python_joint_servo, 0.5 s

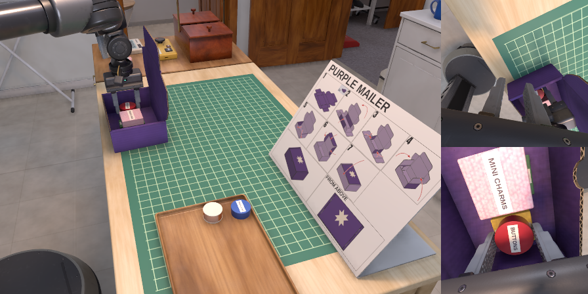R joints 91 -10 -116 70 -66 10 92, 525 37 39, -1 0 -100, -99 17 1, 54. L joints 100 34 -102 101 -70 12 19, 535 195 162, 0 -22 -97, 65 -74 17, 29. Torso joints 773. Base. Camera 259 -1010 624, 41 70 -58, 86 -50 0
right.servo_j([1.591, -0.179, -2.021, 1.222, -1.145, 0.175, 1.606])
right.gripper.move(0.054)
left.servo_j([1.745, 0.597, -1.785, 1.760, -1.222, 0.210, 0.329])
left.gripper.move(0.029)
torso.move(0.773)
base.move(0.000, 0.000, 0.000)

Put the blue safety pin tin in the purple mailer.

right.servo_j([1.624, -0.164, -1.993, 1.257, -1.167, 0.184, 1.620])
right.gripper.move(0.064)
left.servo_j([1.745, 0.597, -1.785, 1.762, -1.222, 0.209, 0.330])
